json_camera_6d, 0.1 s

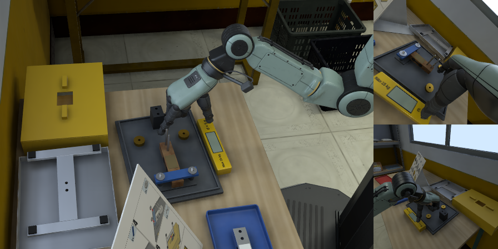R -4 -1 1203, -8 67 74, -92 23 -30, 82, tips 20 -13 147, 20 124 149, 8 52 90, -13 48 79. Base. Camera 951, 8 -67 -74
{"arm": {"position": [-0.004, -0.001, 1.203], "rotation": [0.374, 0.705, -0.602, -0.924, 0.230, -0.305], "gripper": 0.082, "thumb": [0.020, -0.013, 0.147], "index": [0.020, 0.124, 0.149], "middle": [0.008, 0.052, 0.090], "ring": [-0.013, 0.048, 0.079]}, "base": [0.000, 0.000, 0.000]}

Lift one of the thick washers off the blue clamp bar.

{"arm": {"position": [-0.003, -0.008, 1.195], "rotation": [0.374, 0.705, -0.602, -0.924, 0.230, -0.305], "gripper": 0.074, "thumb": [0.020, -0.008, 0.148], "index": [0.020, 0.118, 0.150], "middle": [0.008, 0.052, 0.090], "ring": [-0.013, 0.048, 0.079]}, "base": [0.000, 0.000, 0.000]}
